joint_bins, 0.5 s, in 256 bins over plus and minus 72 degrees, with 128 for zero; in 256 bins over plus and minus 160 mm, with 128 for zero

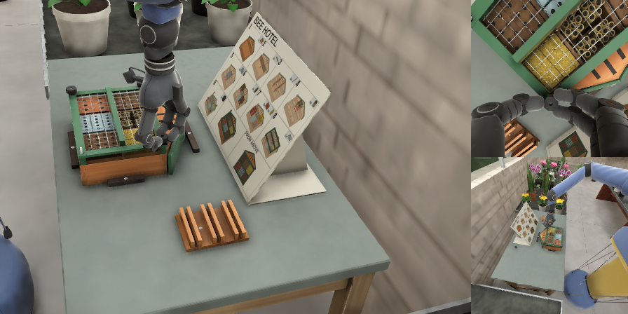R joints 82 71 -107 109 -67 -11 90, 601 -524 90, 1 0 -100, 81 58 1, 13, tips 0 -19 158, 15 16 160, -15 16 160. Torso joints 906. Base. Camera 281 -1409 754, 40 69 -60, 89 -45 7

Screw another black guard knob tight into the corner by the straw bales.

124 128 133 128 126 127 219 0 128 128 128 128 128 128 128 128 128 127 128 128 128
